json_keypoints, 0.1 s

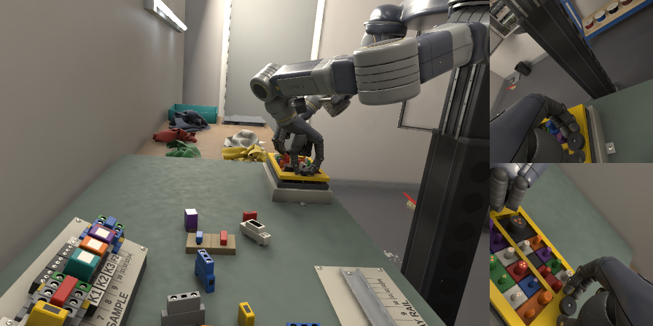R 356 -119 935, -1 -1 -100, 95 30 -1, 27, tips 15 26 124, 24 68 125, 6 69 125, -10 40 66, -21 39 59. L 359 81 935, 0 1 -100, 95 31 0, 23, tips 15 -29 124, 23 -66 125, 6 -67 124, -10 -40 66, -21 -39 59. Base. Camera 589 899 1179, -9 -96 -28, -99 7 8
{"right": {"points": [357.1, -117.6, 1054.6, 333.9, -126.0, 934.8, 379.1, -111.6, 934.5], "thumb": [15.2, 26.3, 124.4], "index": [23.8, 68.3, 125.3], "middle": [6.1, 69.1, 125.3], "ring": [-9.7, 39.8, 65.9], "little": [-21.5, 39.1, 59.4]}, "left": {"points": [358.5, 80.4, 1055.2, 379.0, 87.7, 935.3, 338.4, 74.5, 935.2], "thumb": [15.2, -28.8, 123.5], "index": [23.4, -66.0, 124.9], "middle": [6.4, -67.0, 124.4], "ring": [-10.1, -40.4, 65.6], "little": [-21.3, -39.2, 59.3]}, "base": [0.0, 0.0, 0.000]}

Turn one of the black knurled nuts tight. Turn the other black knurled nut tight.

{"right": {"points": [355.6, -118.2, 1055.4, 337.3, -135.1, 935.6, 372.1, -102.5, 935.2], "thumb": [15.0, 25.8, 124.5], "index": [24.0, 68.7, 125.3], "middle": [6.0, 68.2, 125.4], "ring": [-9.7, 39.8, 66.0], "little": [-21.3, 39.1, 59.7]}, "left": {"points": [357.7, 80.8, 1055.8, 375.0, 97.6, 935.9, 340.0, 65.1, 935.8], "thumb": [14.6, -25.4, 123.8], "index": [23.7, -68.1, 125.5], "middle": [6.5, -68.1, 124.9], "ring": [-9.6, -40.5, 66.7], "little": [-20.7, -39.1, 58.9]}, "base": [-0.2, 0.0, 0.000]}
